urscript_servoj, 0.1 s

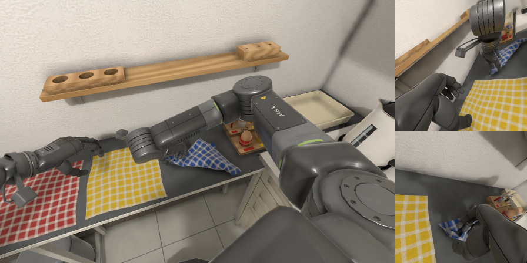R joints 79 32 -100 110 52 -108 140, 428 -180 46, 0 0 -100, 48 -88 0, 28, tips 15 25 124, 21 69 125, 4 69 125, -13 68 122, -28 69 109. L joints 66 44 -72 104 86 -39 -14, 481 43 140, 14 -31 -94, -40 85 -34, 47, tips 15 -16 124, 21 -77 125, 4 -78 125, -13 -78 122, -27 -81 109. Torso joints 387. Base. Head -34 46. Camera 60 -45 578, 57 -39 -72, -57 -82 0
servoj([1.3762, 0.5651, -1.7455, 1.9179, 0.9072, -1.8778, 2.4405]) # right
rq_move(180) # right
set_thumb([0.015, 0.025, 0.124]) # right
set_index([0.021, 0.069, 0.125]) # right
set_middle([0.004, 0.069, 0.125]) # right
set_ring([-0.013, 0.068, 0.122]) # right
set_little([-0.028, 0.069, 0.109]) # right
servoj([1.1525, 0.7724, -1.2585, 1.8102, 1.4948, -0.6733, -0.2476]) # left
rq_move(131) # left
set_thumb([0.015, -0.016, 0.124]) # left
set_index([0.021, -0.077, 0.125]) # left
set_middle([0.004, -0.078, 0.125]) # left
set_ring([-0.013, -0.078, 0.122]) # left
set_little([-0.027, -0.081, 0.109]) # left
set_torso([0.387])
set_base([0.000, 0.000, 0.0000])
set_head([-0.6008, 0.7995])

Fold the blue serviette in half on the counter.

servoj([1.4478, 0.5734, -1.7785, 1.9596, 0.9488, -1.8550, 2.4314]) # right
rq_move(174) # right
set_thumb([0.015, 0.024, 0.124]) # right
set_ring([-0.013, 0.069, 0.122]) # right
set_little([-0.028, 0.072, 0.109]) # right
servoj([1.1498, 0.7723, -1.2595, 1.8092, 1.4938, -0.6709, -0.2496]) # left
set_thumb([0.015, -0.017, 0.124]) # left
set_index([0.021, -0.078, 0.125]) # left
set_torso([0.388])
set_base([0.000, 0.000, -0.0001])
set_head([-0.6027, 0.7972])
